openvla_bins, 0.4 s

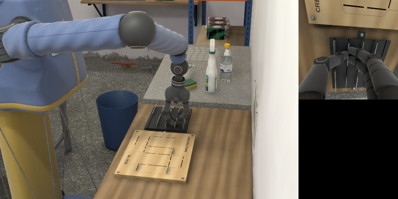R 120 96 1851, -3 89 46, -98 -13 17, 0, tips 0 -10 176, 15 8 177, -15 8 178. Base. Camera 936, -4 -90 -44

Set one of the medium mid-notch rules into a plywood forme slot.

129 119 123 128 128 128 0 128 129 127 128 127 128 128 126 127 128 128 128
